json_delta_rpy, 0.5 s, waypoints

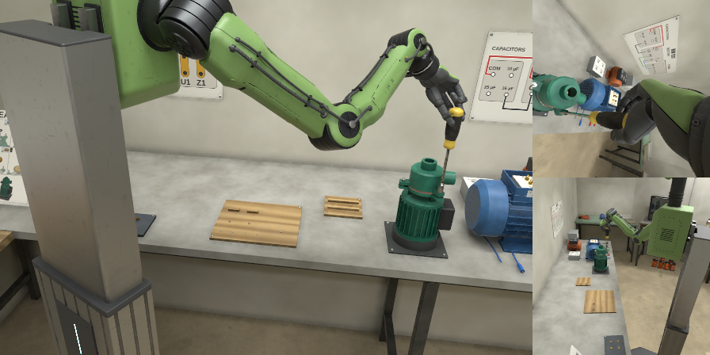R 607 -492 381, -10 -62 -78, 99 -4 -10, 35, tips 15 22 125, 24 71 126, 6 71 125, -10 41 66. Base. Camera -530 -760 767, 72 52 -46, 60 -80 2

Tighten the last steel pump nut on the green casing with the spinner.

{"arm": {"position": {"x": 0.5, "y": 0.0, "z": 0.0}, "rotation": {"roll": 1.0, "pitch": -0.2, "yaw": -0.9}, "grip": 0.25, "thumb": {"thumb_x": 0.0, "thumb_y": 6.0, "thumb_z": 0.0}, "index": {"index_x": 0.0, "index_y": -7.0, "index_z": 0.0}, "middle": {"middle_x": 0.0, "middle_y": -5.0, "middle_z": 0.0}, "ring": {"ring_x": 0.0, "ring_y": -0.5, "ring_z": -0.6}}}
